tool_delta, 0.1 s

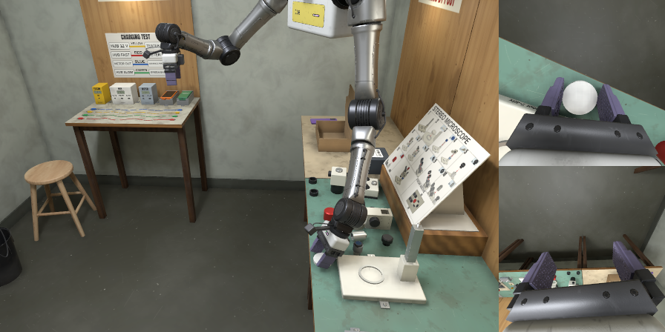R -314 384 1422, -1 100 -1, -3 1 100, 94. L 196 785 824, -45 89 -7, -15 0 99, 56. Base. Camera 1587, -1 49 87, 100 3 0

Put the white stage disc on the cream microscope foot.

L505498489500500499490 B500500500
